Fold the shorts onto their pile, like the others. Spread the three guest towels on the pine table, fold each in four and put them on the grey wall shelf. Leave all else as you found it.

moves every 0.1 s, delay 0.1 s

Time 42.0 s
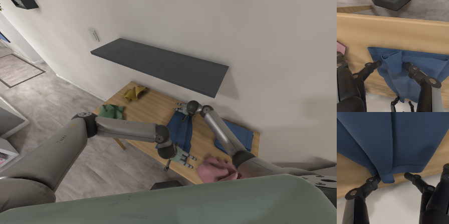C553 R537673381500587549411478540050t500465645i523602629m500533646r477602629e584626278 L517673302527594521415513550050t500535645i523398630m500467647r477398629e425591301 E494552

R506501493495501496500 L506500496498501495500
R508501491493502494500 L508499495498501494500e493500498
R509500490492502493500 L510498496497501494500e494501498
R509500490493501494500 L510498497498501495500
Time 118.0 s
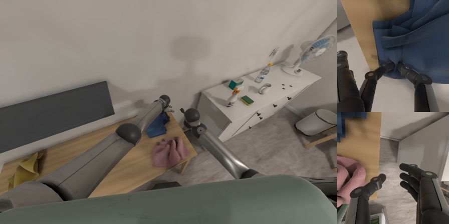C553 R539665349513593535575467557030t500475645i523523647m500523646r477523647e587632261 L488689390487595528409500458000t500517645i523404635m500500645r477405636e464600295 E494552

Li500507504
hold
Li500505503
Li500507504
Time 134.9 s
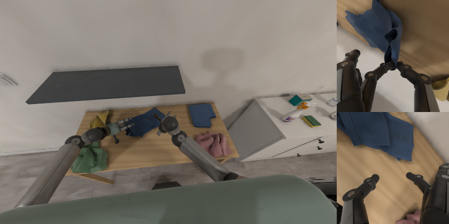C553 R494663344481587546557471577060t500460645i523600631m500538647r477603629e569636259 L421675351529568568413548488000t500516645i523422645m500499645r477415642e391619228 E494552

L508483489503508510500
L507483490504508510500
L508483490504508510500
L508482490503507511500
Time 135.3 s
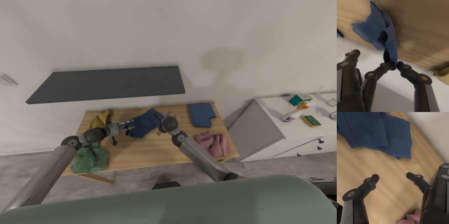C553 R494663344481587546557471577060t500460645i523600631m500538647r477603629e569636259 L424668347526569568406534501000t500516645i523422645m500499645r477415642e387616224 E494552

L508483490503507511500
L508483490504508510500
L508483490503508510500
L508483491503507510500
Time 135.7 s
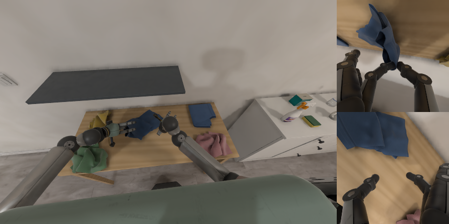C553 R494663344481587546557471577060t500460645i523600631m500538647r477603629e569636259 L427661343523569568403520512000t500516645i523422645m500500645r477415642e383612222 E494552

L508482492503507510500
L509483491503508510500
L509483491503508511500
L509483491503508511500m500532476
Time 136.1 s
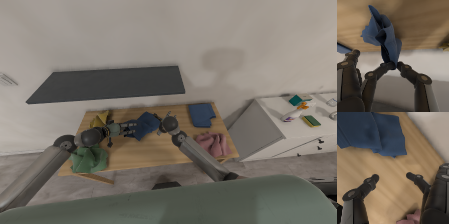C553 R494663344481587546557471577060t500460645i523600631m500538647r477603629e569636259 L431653339520570569403502525000t500516645i523422645m500500645r477415642e379608222 E494552

L509482492503507511500
L509482492503507510500
L510482492502508510500
L510483492502508511500
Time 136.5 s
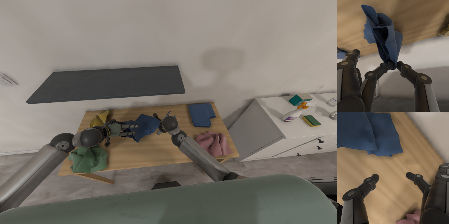C553 R494663344481587546557471577060t500460645i523600631m500538647r477603629e569636259 L434646336516570569408486536000t500516645i523422645m500500645r477415642e377605224 E494552

L509483493503507511500
L509483493503507510500
L510483493503508510500
L509484494502507510500
